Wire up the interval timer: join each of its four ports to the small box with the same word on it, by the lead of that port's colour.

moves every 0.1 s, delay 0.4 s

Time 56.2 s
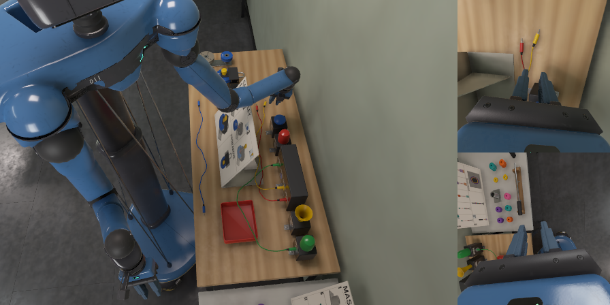C558 R446766291524590463403519483030e396758368 L557815523479596517596523488023e503748470

L497510505
hold
hold
hold
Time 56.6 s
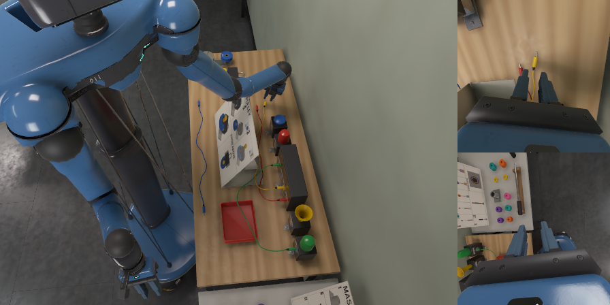C558 R447765291524590463403519483030e396758368 L553825535482597515594522473023e505744477

hold
hold
hold
hold
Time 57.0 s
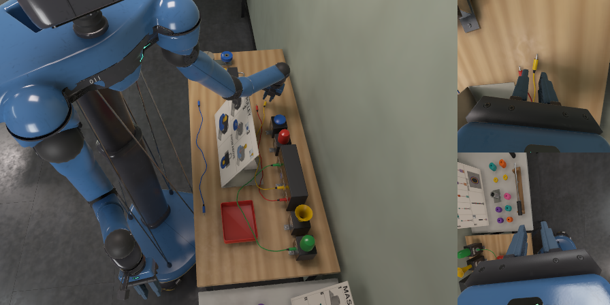C558 R447766291524590463403519483030e396758368 L553826535482597515594521473023e505744477

hold
hold
L500500499
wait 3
L499507499500500499497
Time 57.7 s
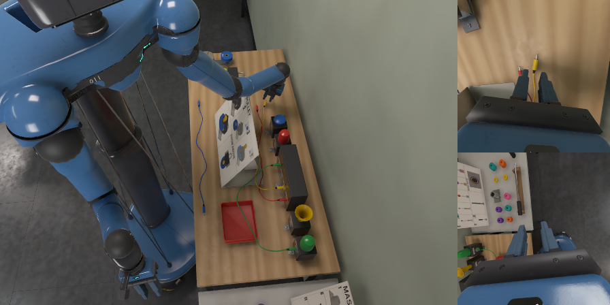C558 R447765291524590463403519483030e396758368 L553826535482597515594521473023e505744477

L498514499501499499500
L497519500
L498522501
L497521501500499500500
L497517502
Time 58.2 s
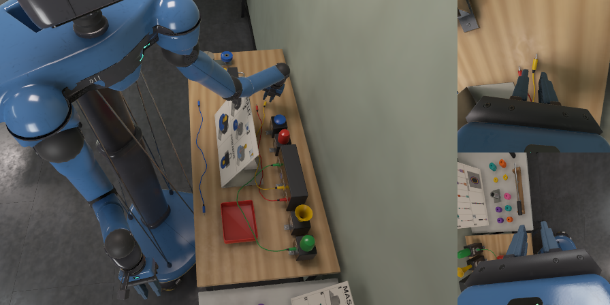C558 R447765291524590463403519483030e396758368 L553828534483597515594521473023e505744477

L497512502
L498508501
hold
hold
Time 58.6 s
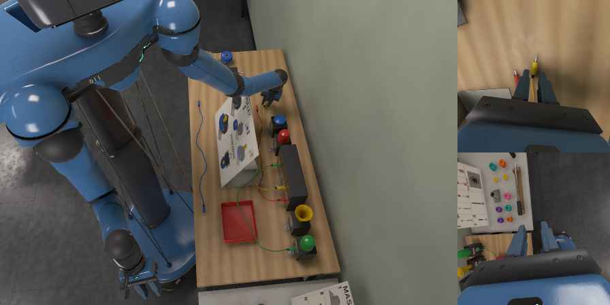C558 R447765291524590463403519483030e396758368 L551838535483597516594521475020e509740481

hold
L500501500500500500480
hold
hold
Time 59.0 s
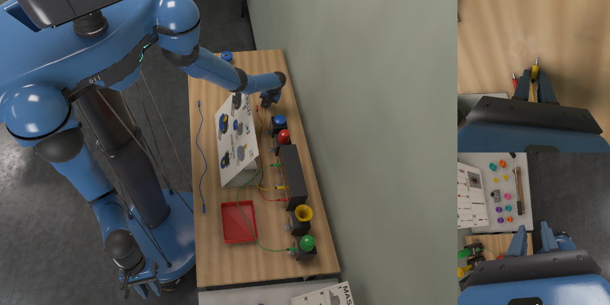C558 R446766291524590463403519483030e396758368 L551840535483597516594521475020e510739483

hold
hold
hold
hold
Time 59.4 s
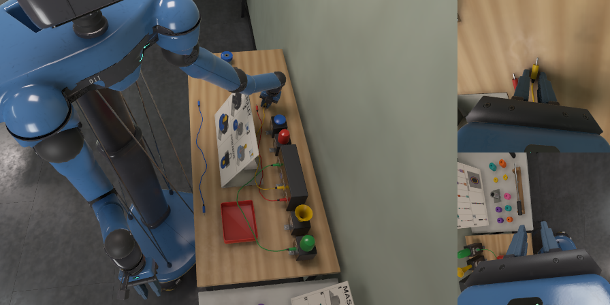C558 R446766291524590463403519483030e396758368 L551840535483597516595521475015e510739483

hold
L507492499500501499500
L514482495501502499500
L521474488502503498500
L527470481502504497500
L533467473502505496500
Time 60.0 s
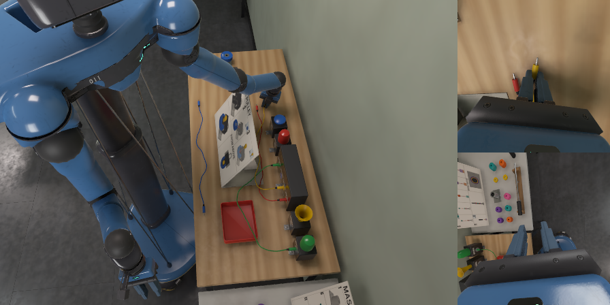C558 R447765291524590463403519483030e396758368 L552839535484597516594520474010e509740482

L535465466502506496500
L533466460502507495500
L531467456501507495500
L526469452501507495500
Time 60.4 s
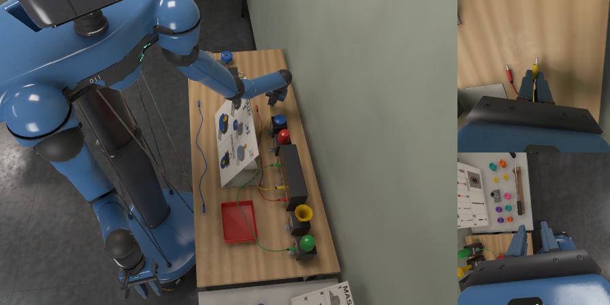C558 R447765291524590463403519483030e396758368 L564826527489597520594517469010e507745473

L522471449500508496500
L517473446500509496500
L512474444499508496500
L506477442498508497500
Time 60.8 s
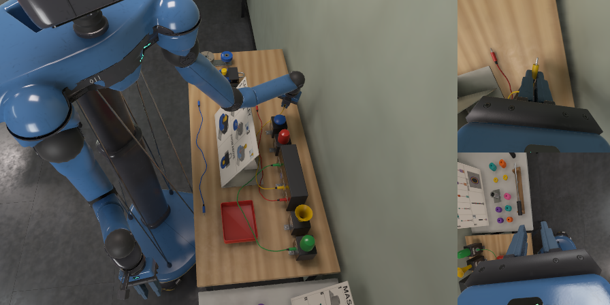C558 R447765291524590463403519483030e396758368 L577811508499597523591511459010e504749462

L501479441498509498500
L494482441498510498500
L487485441498509499500
L481489441498510501500
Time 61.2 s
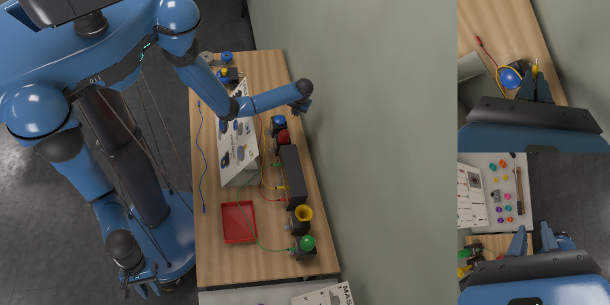C558 R447765291524590463403519483030e396758368 L582801487507597523586506450010e500752453

L477492442498511502500
L473496444498511503500
L470500445498511504500
L469505445498513505500
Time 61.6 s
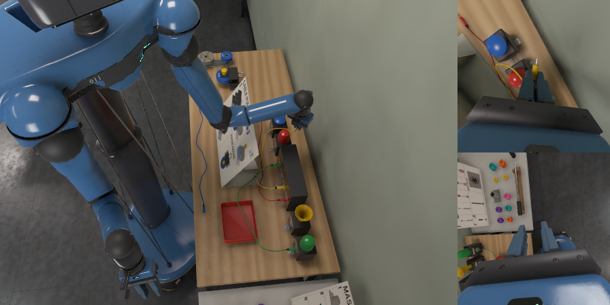C558 R447765291524590463403519483030e396758368 L578793461512597520578503437010e492755446

L471510446498514505500
L475516446499515505500
L480521445499516504500
L487525445498516503500
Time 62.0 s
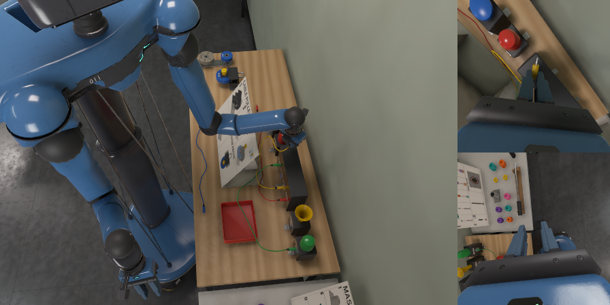C558 R447765291524590463403519483030e396758368 L566792436511598516566505425010e483757443

L494528445498516502500
L499530444497515501500
L502531444497514500500
L503533446496513499500
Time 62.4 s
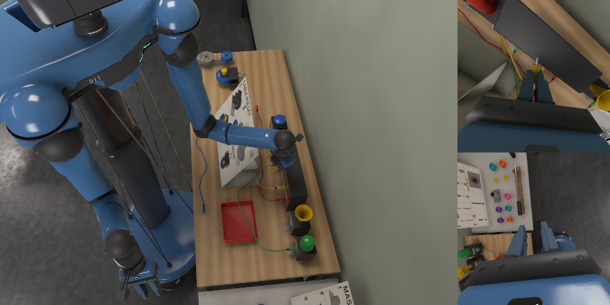C558 R446765291524590463403519483030e396758368 L555801409508599512543508410010e481757439

L503533448496513499500
L502532455496511499500
L502530464496508499500
L503525477497505499500
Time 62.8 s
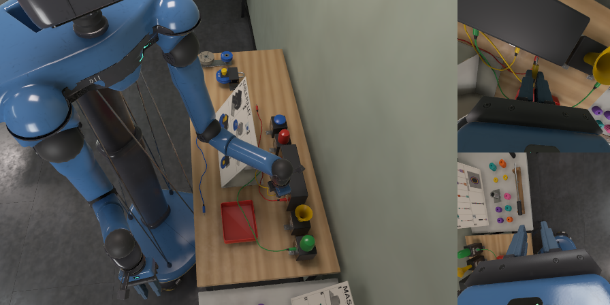C558 R447765291524590463403519483030e396758368 L555813388509599508525506403010e487755431

L503519489
L502511496499501500500
L501503499
hold
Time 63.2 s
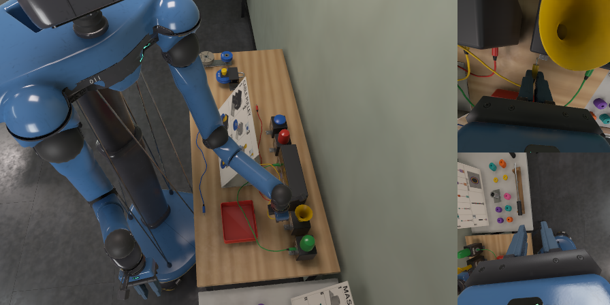C558 R447766291524590463403519483030e396758368 L555828369511599502510501401010e493751422

hold
L502499500
L505499500500500499500
L506499501
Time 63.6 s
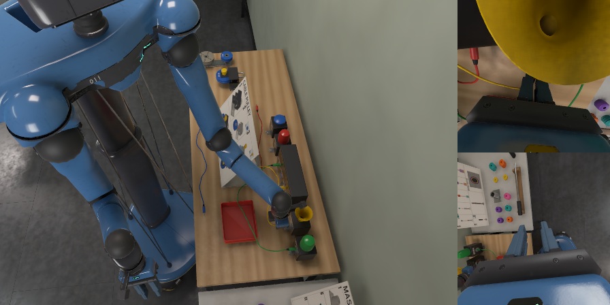C558 R447765291524590463403519483030e396758368 L556830368511599501509500400010e494750421

L506500501
L506500501
L506500501
hold
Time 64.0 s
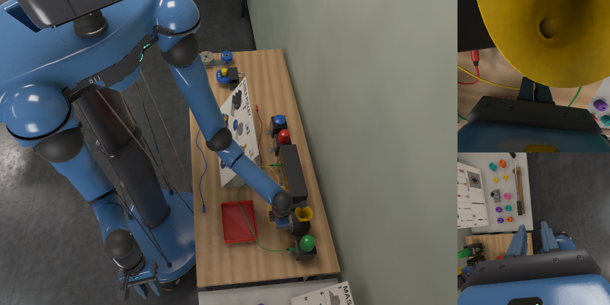C558 R447766291524590463403519483030e396758368 L558830368511599501509500400010e495750421

hold
hold
L502500500
hold
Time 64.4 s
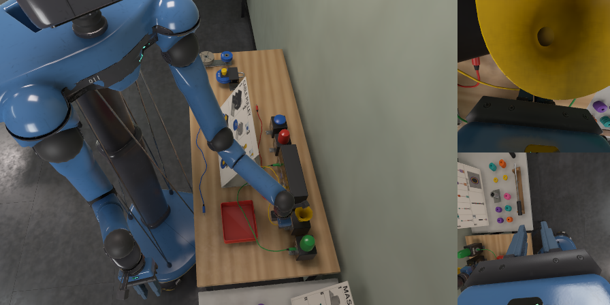C558 R446765291524590463403519483030e396758368 L559830369511599501509500400010e496749420

L504500500
L507500501500499499500
L509500501
L510500501500500498500
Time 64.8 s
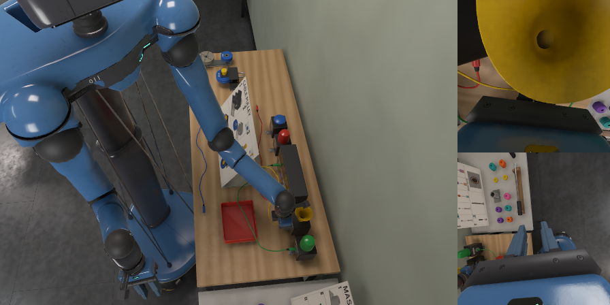C558 R446765291524590463403519483030e396758368 L559830369511599501509500400010e496749420

L512500501
L513500501500500497500
L511499501
L512499501
